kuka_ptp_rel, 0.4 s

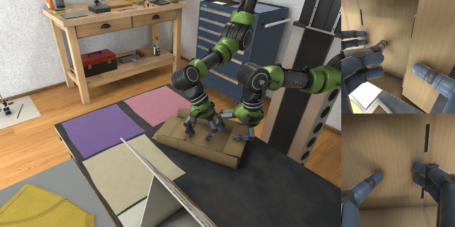R joints -19 17 69 39 -96 76, 497 -8 20, 0 0 -100, 55 -83 0, 46, tips 0 -32 146, 12 31 147, -12 31 147. L joints -18 -3 103 -8 -109 -41, 445 77 65, 26 -39 -88, -49 74 -47, 40, tips 0 29 129, 12 -28 131, -12 -27 130. Torso joints 731. Base. Camera 962 540 617, -43 -70 -58, -86 51 1

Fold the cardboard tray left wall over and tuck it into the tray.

R: GRIP(56.4)
L: PTP_REL {A1 2.53, A2 -2.18, A3 5.23, A4 2.10, A5 -0.41, A6 -2.20}
L: GRIP(41.0)
